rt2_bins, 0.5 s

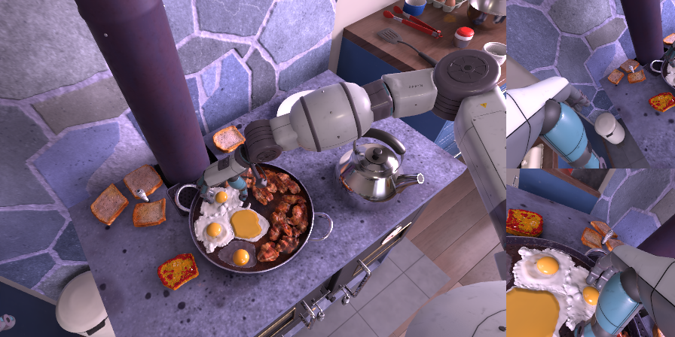R 759 22 30, 1 3 -100, 60 80 3, 74, tips 21 8 153, 34 101 154, 9 102 154. L 514 481 334, 0 0 -100, -100 0 0, 119, tips 21 14 152, 30 -130 154, 6 -130 154. Base. Camera 268 185 839, 52 -28 -80, -56 -82 -7

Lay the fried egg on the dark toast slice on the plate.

0 128 128 128 128 128 128 140 128 134 128 128 121 128 128 122 128 128 128 128 128 128 128 0 128 128 128 128 128 128 128 128 128 128 128 128
